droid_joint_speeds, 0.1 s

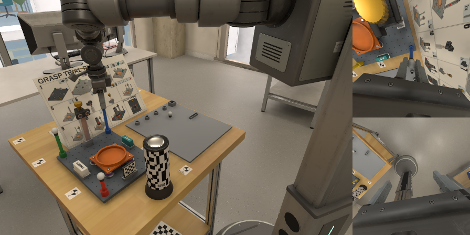R joints 134 35 -89 141 -76 42 -159, 330 -201 489, 0 0 -100, 0 -100 0, 110. L joints 89 69 -113 80 -66 4 10, 448 604 156, 0 0 -100, 100 -2 0, 20. Torso joints 943. Base. Camera -428 604 601, 80 -28 -53, -34 -94 -1

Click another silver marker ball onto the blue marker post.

[-0.01, -0.01, -0.01, -0.02, -0.01, -0.01, -0.02, 0.00, 0.02, 0.01, 0.01, 0.02, -0.04, 0.00, 0.01, 1.00, 0.001, 0.000, 0.000, 0.00]
